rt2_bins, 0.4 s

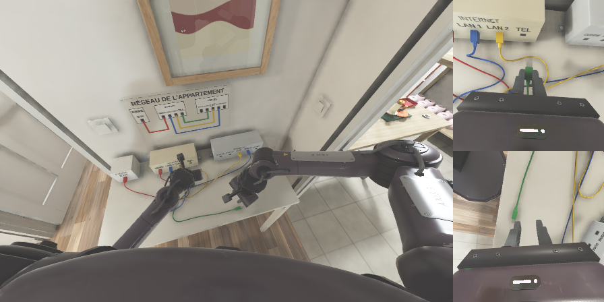R 376 -17 104, 9 21 -97, 73 65 21, 30. L 476 200 79, 54 7 -84, 27 -96 9, 14. Base. Head 5 52. Camera 129 6 739, 61 5 -79, 9 -100 0

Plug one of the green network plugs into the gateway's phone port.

0 121 104 116 92 143 64 185 152 140 106 142 134 140 255 128 128 128 128 128
